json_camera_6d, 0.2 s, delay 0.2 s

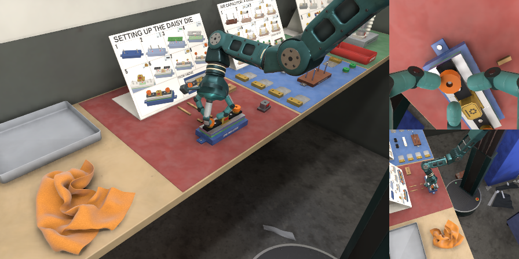R 53 -32 1037, -3 81 59, 29 -55 78, 36, tips 0 -27 138, 23 13 136, -22 13 136. Base. Camera 656, 3 -80 -59
{"arm": {"position": [0.053, -0.032, 1.037], "rotation": [-0.957, -0.196, 0.213, 0.287, -0.554, 0.781], "gripper": 0.036, "thumb": [0.000, -0.027, 0.138], "index": [0.023, 0.013, 0.136], "middle": [-0.022, 0.013, 0.136]}, "base": [0.000, 0.000, 0.000]}

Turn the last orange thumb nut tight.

{"arm": {"position": [0.049, -0.016, 1.041], "rotation": [-0.957, -0.196, 0.213, 0.287, -0.557, 0.779], "gripper": 0.035, "thumb": [0.000, -0.026, 0.137], "index": [0.023, 0.013, 0.136], "middle": [-0.023, 0.012, 0.136]}, "base": [0.000, 0.000, 0.001]}
